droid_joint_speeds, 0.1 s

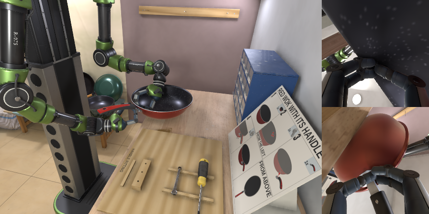R joints -66 -25 75 54 52 -86, 295 39 941, 49 77 40, -81 24 54, 0, tips 0 -7 130, 12 1 128, -12 9 131. L joints -3 -15 107 -144 87 38, 304 38 952, -49 -76 -43, 67 -1 -74, 0, tips 0 7 129, 12 -9 131, -12 -4 129. Torso joints 753. Base. Camera 699 -742 1439, -29 82 -49, 94 34 2

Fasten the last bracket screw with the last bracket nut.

[0.00, 0.00, 0.00, 0.00, 0.00, 0.00, 1.00, 0.000, 0.000, 0.000, 0.000, 0.000, 0.000, 0.000, 0.000, 0.000, 0.28, -0.09, -0.19, 1.01, -0.26, -1.55, 1.00, 0.000, -0.011, -0.005, 0.000, 0.011, -0.006, 0.000, 0.012, -0.005, 0.000, 0.000, 0.000, 0.00]
